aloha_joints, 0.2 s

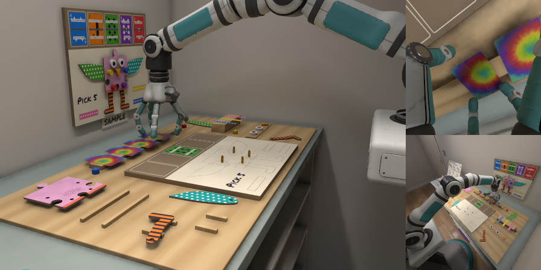R joints 5 56 57 0 66 -9, 761 -60 45, 0 0 -100, 100 6 0, 92, tips 0 -54 147, 112 -36 129, 32 44 146, -32 43 146, -112 -36 130. Torso joints 642. Base. Camera 171 903 336, 40 -88 -27, -91 -42 0
[0.088, 0.979, 1.003, 0.003, 1.156, -0.154, 0.58, 0.000, -0.054, 0.147, 0.112, -0.036, 0.129, 0.032, 0.044, 0.146, -0.032, 0.043, 0.146, -0.112, -0.036, 0.130, 0.642, 0.000, 0.000, 0.000]

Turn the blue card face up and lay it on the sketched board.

[0.087, 1.001, 0.983, 0.002, 1.155, -0.135, 0.53, 0.000, -0.048, 0.147, 0.112, -0.036, 0.129, 0.029, 0.039, 0.146, -0.029, 0.039, 0.146, -0.112, -0.036, 0.130, 0.642, 0.000, 0.000, 0.000]
